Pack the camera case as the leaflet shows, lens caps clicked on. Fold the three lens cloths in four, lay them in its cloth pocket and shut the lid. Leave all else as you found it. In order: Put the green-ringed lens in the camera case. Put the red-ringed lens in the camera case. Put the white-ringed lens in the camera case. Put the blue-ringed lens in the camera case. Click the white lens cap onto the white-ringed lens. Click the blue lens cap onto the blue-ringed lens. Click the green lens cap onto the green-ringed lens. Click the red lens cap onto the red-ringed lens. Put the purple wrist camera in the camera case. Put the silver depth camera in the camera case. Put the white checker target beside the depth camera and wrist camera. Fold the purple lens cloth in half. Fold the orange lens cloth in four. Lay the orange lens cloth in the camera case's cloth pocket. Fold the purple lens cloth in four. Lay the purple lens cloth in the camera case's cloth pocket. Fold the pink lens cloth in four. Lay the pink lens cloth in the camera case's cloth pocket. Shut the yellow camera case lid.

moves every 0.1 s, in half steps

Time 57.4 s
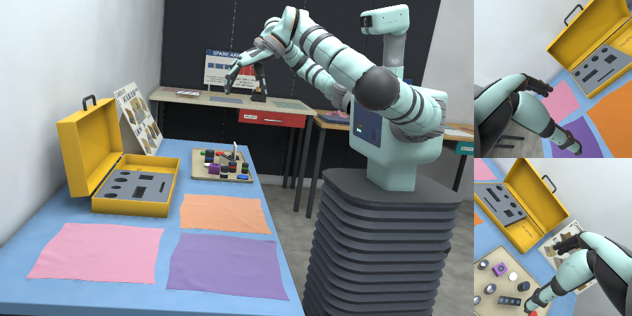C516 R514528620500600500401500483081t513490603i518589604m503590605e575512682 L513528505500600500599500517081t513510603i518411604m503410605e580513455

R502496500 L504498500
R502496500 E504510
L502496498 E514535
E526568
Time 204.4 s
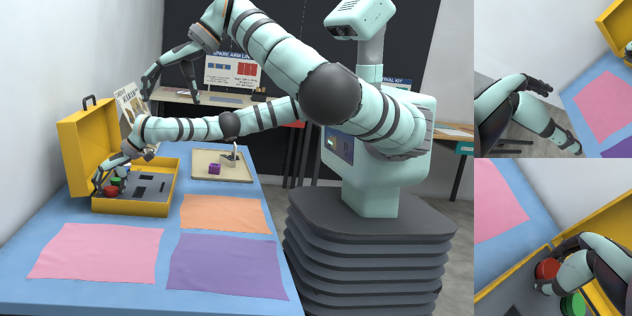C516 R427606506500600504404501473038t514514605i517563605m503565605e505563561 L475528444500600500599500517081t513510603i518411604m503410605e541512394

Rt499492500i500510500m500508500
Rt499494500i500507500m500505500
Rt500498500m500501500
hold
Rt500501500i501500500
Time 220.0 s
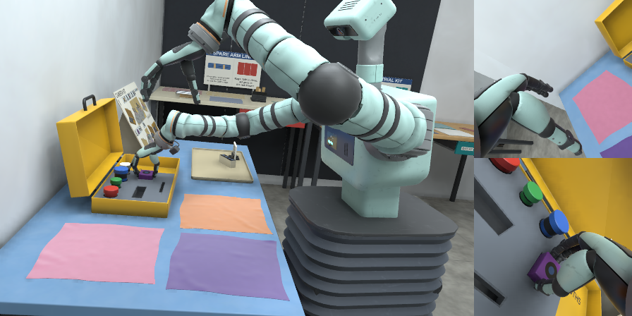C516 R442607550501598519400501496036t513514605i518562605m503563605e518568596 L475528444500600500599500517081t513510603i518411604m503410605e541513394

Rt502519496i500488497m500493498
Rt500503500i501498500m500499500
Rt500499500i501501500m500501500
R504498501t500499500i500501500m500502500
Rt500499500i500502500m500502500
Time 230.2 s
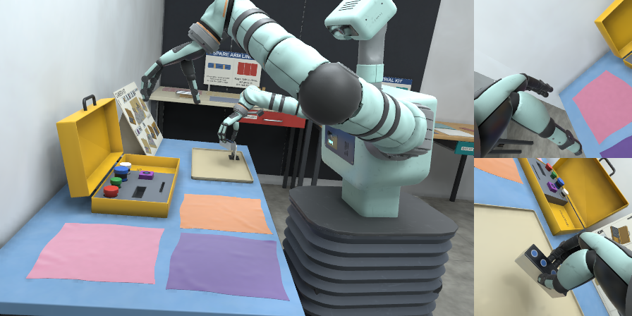C516 R506593636500600500417500445020t513524604i517556605m503556605e594553634 L475528444500600500599500517081t513510603i518411604m503410605e541513394

R470474440500508500500e481492505
R465490426498510500500e475498504
R462494420498510500500t501524491e466488506
R464496420500510500500
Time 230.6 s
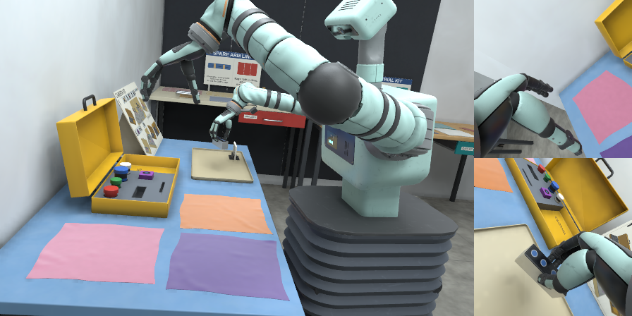C516 R497589620501600500413500451020t513524604i517556605m503556605e589551636 L475528444500600500599500517081t513510603i518411604m503410605e541513394

R464496420500510502500
R462496420500510502500
R462496420500510502500
R464496420500510502500
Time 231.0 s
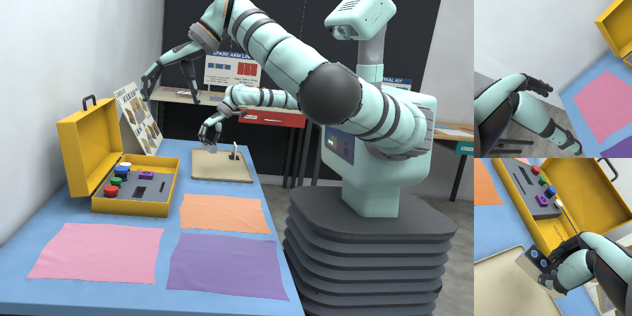C516 R488589603500600500409501458020t513524604i517556605m503556605e577545637 L475528444500600500599500517081t513510603i518411604m503410605e541513394

R462496418500510502500
R462496418498508502500
R462494420498508502500
R463494424500510502500e423524478
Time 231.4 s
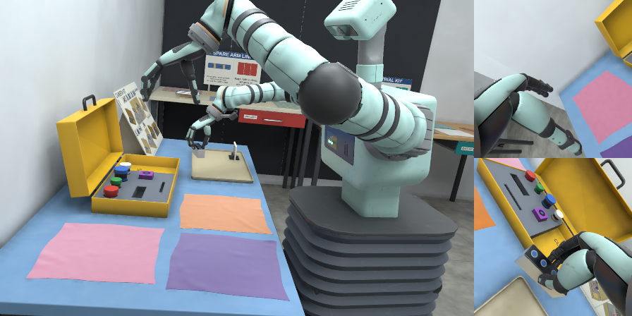C516 R480589587501600500407500464020t513524604i517556605m503556605e560536635 L475528444500600500599500517081t513510603i518411604m503410605e541513394

R463494424500510502500
R462496420500510502500
R460496418500510502500
R460494418500510502500
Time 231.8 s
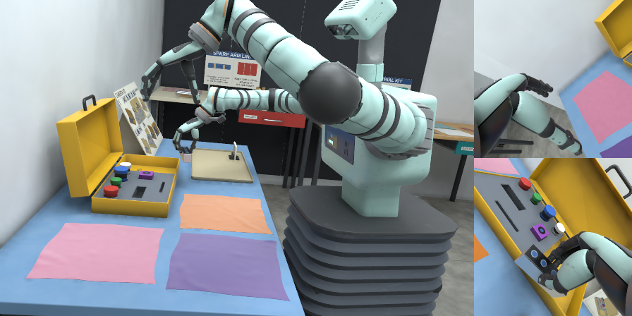C516 R469589568500600500404500473020t512524604i517556605m503556605e543548628 L475528444500600500599500517081t513510603i518411604m503410605e541513394

R462494418500510502500
R462494418500510500500
R462496418500508500500
R464496420500508502500
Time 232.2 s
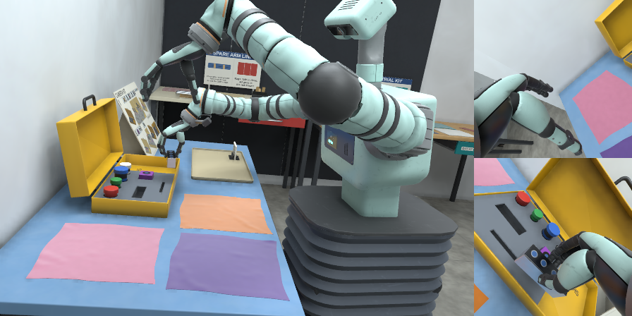C516 R460589550501600500402501480020t512524604i517556605m503556605e527557614 L475528444500600500599500517081t513510603i518411604m503410605e541512394

R464496420500510502500
R462496420500510502500
R462496420500510502500
R463498422500510502500
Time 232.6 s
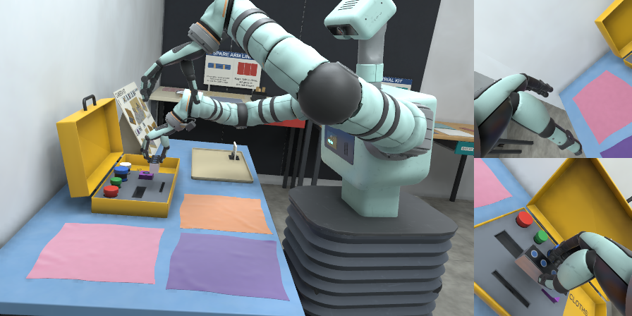C516 R451589532500600500401500488020t512524604i517556605m503556605e514560596 L475528444500600500599500517081t513510603i518411604m503410605e541512394

R466504429500508502500
R473514438500508502500
R484530463
R495542485
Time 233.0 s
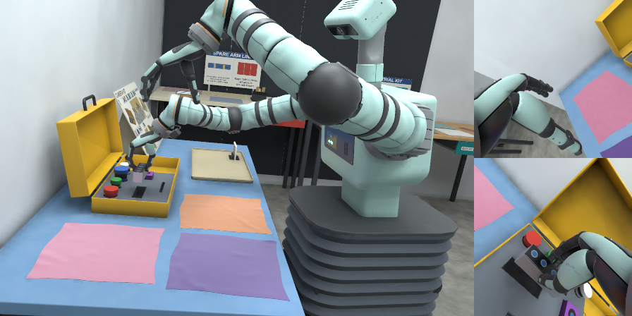C516 R444591519500600500400500493020t513524604i517556605m503556605e508562582 L475528444500600500599500517081t513510603i518411604m503410605e541512394

R500542498
R502530502
R502514502
hold
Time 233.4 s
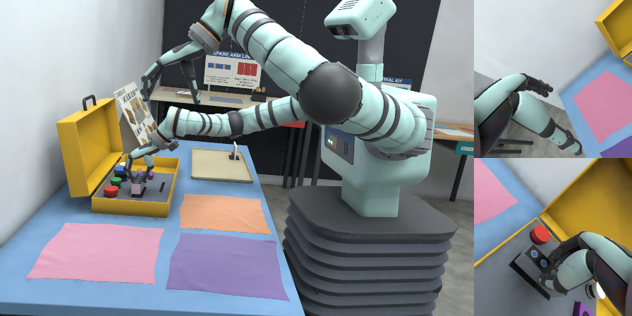C516 R444600518500600500400500493020t512524604i517556605m503556605e510565581 L475528444500600500599500517081t513510603i518411604m503410605e541512394

hold
R504496501
hold
R504496501498500500500
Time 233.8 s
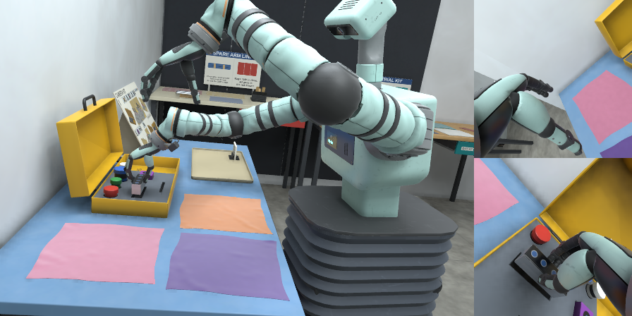C516 R444600518499600500400499493020t512524604i517556605m503556605e510565581 L475528444500600500599500517081t513510603i518411604m503410605e541512394

R504498503496500499500
R504498503494500499500
R504498503494500499500
R506500503496500499500
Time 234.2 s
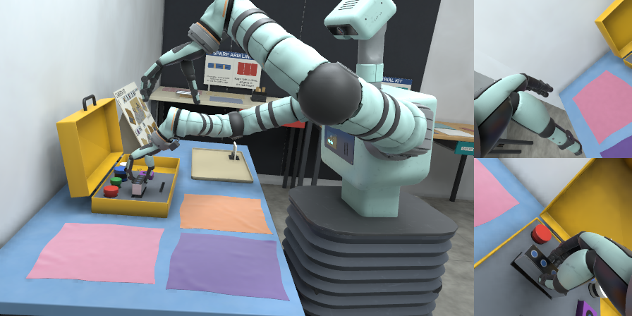C516 R444600518500600496400500493020t512524604i517556605m503556605e510566583 L475528444500600500599500517081t513510603i518411604m503410605e541512394

R504502501496500499500
R502502500
R502502500
R504502501
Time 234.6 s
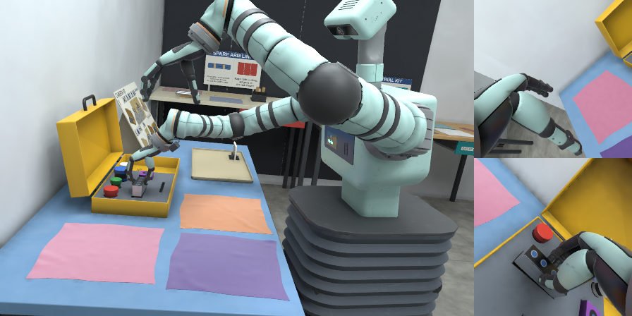C516 R444602519501600495400500493020t512524604i517556605m503556605e511567583 L475528444500600500599500517081t513510603i518411604m503410605e541512394

R504502501502500500500m500490496
R502500502504500501500
R502500502504500501500
R502502500506500501500
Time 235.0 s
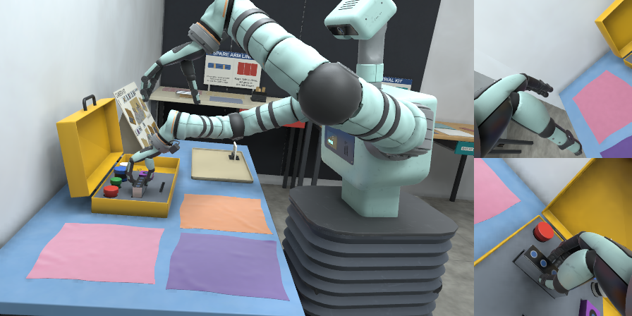C516 R444603519500600498400500493020t512524604i517556605m503556605e511567583 L475528444500600500599500517081t513510603i518411604m503410605e541512394

R502502500506500501500
R502504500504500499500
R504504501504500499500
R504504503
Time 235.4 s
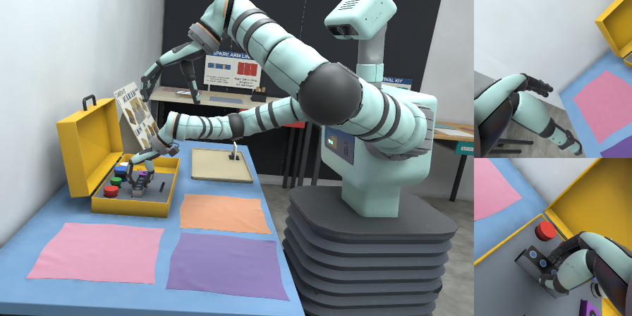C516 R444604518500600501400500493020t512523604i517556605m503556604e510567581 L475528443500600500599500517081t513510603i518411604m503410605e541512394

R504506503
R503506505
R503506505
R503506505
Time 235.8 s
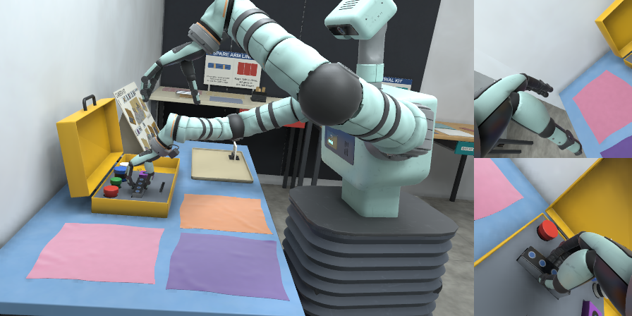C516 R444605518500600501400500493020t513523604i517556605m503556604e511567581 L475528443500600500599500517081t513510603i518411604m503410605e541512394

R503508507
R503508507
R501496504
hold
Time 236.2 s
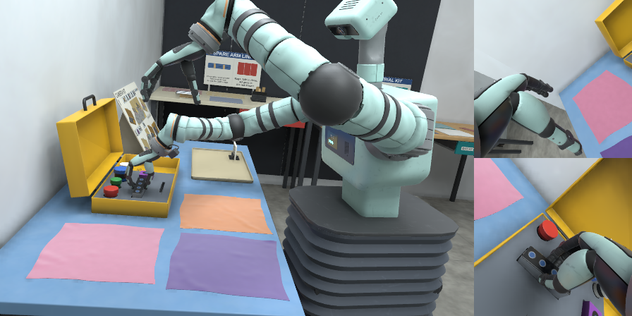C516 R444605518500600501400500493020t513523604i517556605m503556604e510567581 L475528443500600500599500517081t513510603i518411604m503410605e541512394

hold
R503498505
hold
hold
R503498507498500500500
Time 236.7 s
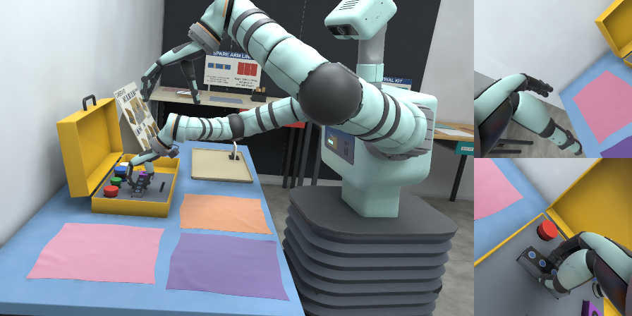C516 R444605518500600501400501493020t513523604i517556605m502556604e511567581 L475528444500600500599500517081t513510603i518411604m503410605e541512394

R503496507494500499500
R503494507492502499500
R503492507490502498500
R503492505490500498500
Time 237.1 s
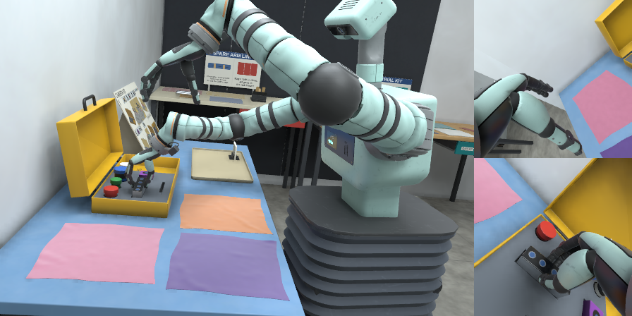C516 R444604518501600497400501493020t513523604i517556605m502556604e511567583 L475528444500600500599500517081t513510603i518411604m503410605e541512394

R503492505490500498500
R504492503492500499500
R504494503494500499500t501524491
hold
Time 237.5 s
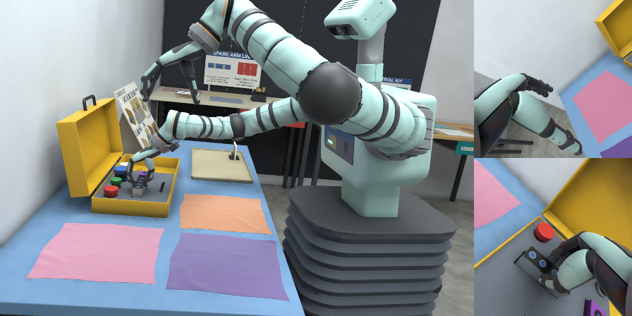C516 R444603519502600491400501493020t512524604i517556605m502556604e512568584 L475528444500600500599500517081t513510603i518411604m503410605e541512394

R504496501
hold
hold
R504496501498500502500
hold
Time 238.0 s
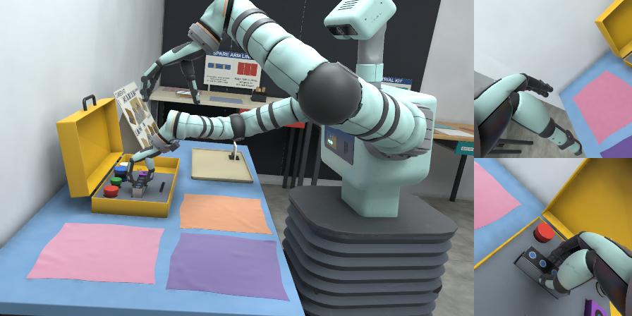C516 R444603519501599489400501493020t512523604i517556605m502556604e512568585 L475528444500600500599500517081t513510603i518411604m503410605e541512394

R504498499498500502500
R504500499
R504502501498500500500
R504504501
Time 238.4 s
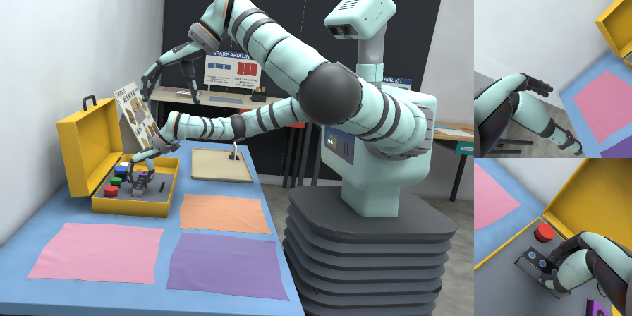C516 R444603518501599488400500493020t512524604i517556605m502556604e513568585 L475528444500600500599500517081t513510603i518411604m503410605e541512394

R504504501
R504506501
R504506501
R504506503
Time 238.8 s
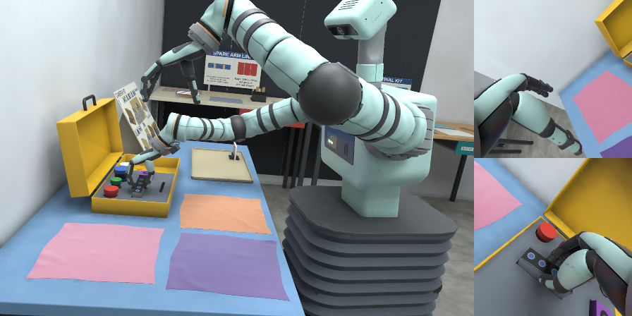C516 R444605518501599488400500493020t512524604i517556605m502556604e513569585 L475528444500600500599500517081t513510603i518411604m503410605e541512394

R504506503
R503506505
R505508505
R502496502500500500500
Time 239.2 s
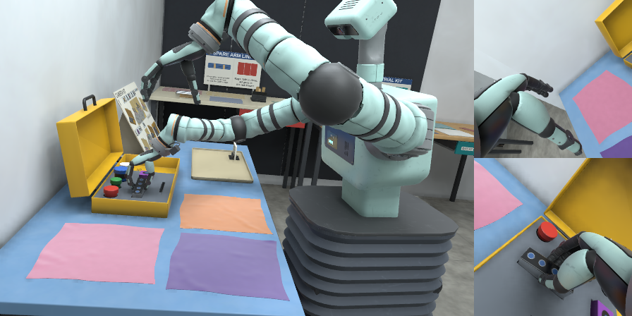C516 R445606518501599488400500493020t512524604i517556605m502557605e513569584 L475528444500600500599500517081t513510603i518411604m503410605e541512394

R504496503
hold
hold
hold
hold
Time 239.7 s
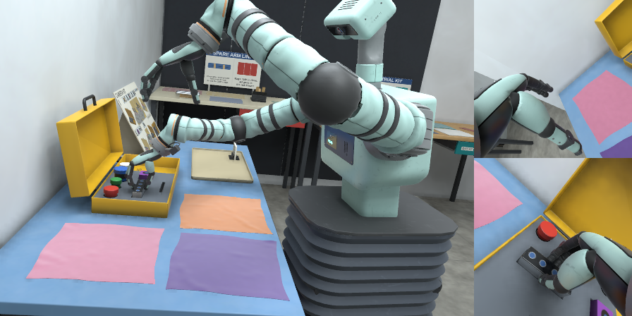C516 R445605518501599488400500493020t512524604i517556605m502557605e513569585 L475528444500600500599500517081t513510603i518411604m503410605e541512394

hold
R504496503498502500500
R502498502496502499500
R502500502
R502502500498500500500
